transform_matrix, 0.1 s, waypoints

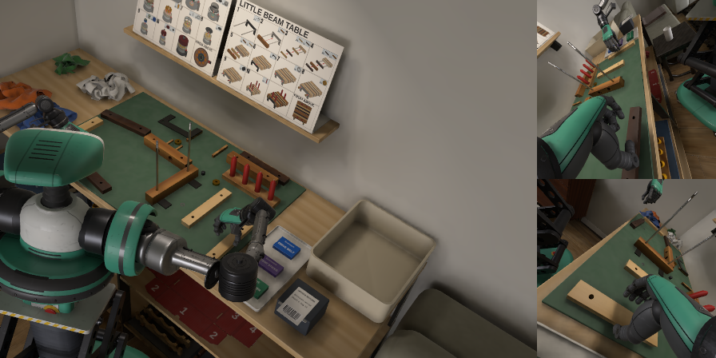R 345 -412 876, 0 0 -100, 44 90 0, 54, tips 15 13 124, 21 81 126, 4 81 126, -12 81 122, -27 84 109. L 471 152 941, 0 0 -100, 5 100 0, 26, tips 16 -18 106, 16 -76 108, 6 -43 74, -10 -40 66, -21 -39 60. Base. Camera -834 -581 2232, 74 4 -67, 18 -97 14
right matrix: -0.897 0.443 -0.001 0.345 0.443 0.897 0.003 -0.412 0.002 0.003 -1.000 0.876; gripper: 0.054; thumb: 0.015 0.013 0.124; index: 0.021 0.081 0.126; middle: 0.004 0.081 0.126; ring: -0.012 0.081 0.122; little: -0.027 0.084 0.109
left matrix: -0.999 0.053 0.001 0.471 0.053 0.999 0.002 0.152 -0.001 0.002 -1.000 0.941; gripper: 0.026; thumb: 0.016 -0.018 0.106; index: 0.016 -0.076 0.108; middle: 0.006 -0.043 0.074; ring: -0.010 -0.040 0.066; little: -0.021 -0.039 0.060
base: 0.000 0.000 0.000

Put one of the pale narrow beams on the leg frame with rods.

right matrix: -0.897 0.443 -0.002 0.347 0.443 0.897 0.002 -0.417 0.003 0.001 -1.000 0.859; gripper: 0.053; thumb: 0.015 0.012 0.124; middle: 0.004 0.081 0.125; little: -0.027 0.083 0.109
left matrix: -0.999 0.053 0.007 0.471 0.053 0.999 0.001 0.152 -0.007 0.001 -1.000 0.941; gripper: 0.027; thumb: 0.016 -0.017 0.106; little: -0.021 -0.039 0.059
base: 0.000 0.001 -0.001
